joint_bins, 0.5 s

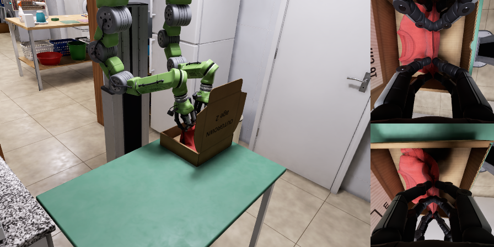R joints -16 -27 53 87 145 128 -28, 424 -52 110, 13 23 -96, -99 0 -13, 3, tips 19 -7 146, 18 12 146, -18 6 148, -18 -4 147. L joints -16 -33 64 79 54 -124 62, 423 51 111, 11 -22 -97, -99 0 -12, 0, tips 18 7 147, 18 -9 148, -18 -6 147, -18 11 146. Torso joints 824. Base. Camera 1153 -923 747, -57 67 -48, 73 68 7

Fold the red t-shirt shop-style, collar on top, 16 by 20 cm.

128 130 129 118 125 138 124 0 128 128 128 128 128 128 128 128 128 128 128 128 129 129 130 117 136 121 133 0 128 128 128 128 128 128 128 128 128 128 128 128 128 128 128 128
